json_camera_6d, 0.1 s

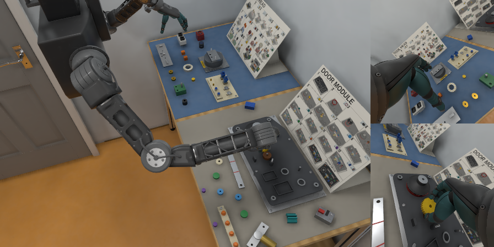R 311 84 1188, 7 63 77, 52 -68 51, 40, tips 15 18 124, 24 73 125, 6 73 125, -10 41 57. L -58 -466 1487, 8 64 77, -99 11 1, 96, tips 15 12 123, 21 -106 124, 4 -106 125, -13 -107 122. Base. Camera 1097, -8 -63 -77
{"right": {"position": [0.311, 0.084, 1.188], "rotation": [-0.849, -0.369, 0.378, 0.524, -0.683, 0.509], "gripper": 0.040, "thumb": [0.015, 0.018, 0.124], "index": [0.024, 0.073, 0.125], "middle": [0.006, 0.073, 0.125], "ring": [-0.010, 0.041, 0.057]}, "left": {"position": [-0.058, -0.466, 1.487], "rotation": [0.079, 0.762, -0.643, -0.993, 0.114, 0.013], "gripper": 0.096, "thumb": [0.015, 0.012, 0.123], "index": [0.021, -0.106, 0.124], "middle": [0.004, -0.106, 0.125], "ring": [-0.013, -0.107, 0.122]}, "base": [0.000, 0.000, 0.000]}

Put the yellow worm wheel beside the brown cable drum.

{"right": {"position": [0.330, 0.102, 1.192], "rotation": [-0.830, -0.390, 0.399, 0.554, -0.665, 0.501], "gripper": 0.026, "thumb": [0.016, 0.029, 0.123], "index": [0.024, 0.067, 0.124], "middle": [0.006, 0.067, 0.123], "ring": [-0.010, 0.041, 0.057]}, "left": {"position": [-0.058, -0.466, 1.487], "rotation": [0.079, 0.762, -0.643, -0.993, 0.113, 0.013], "gripper": 0.096, "thumb": [0.015, 0.012, 0.123], "index": [0.021, -0.106, 0.124], "middle": [0.004, -0.106, 0.125], "ring": [-0.013, -0.107, 0.122]}, "base": [0.000, 0.000, 0.000]}
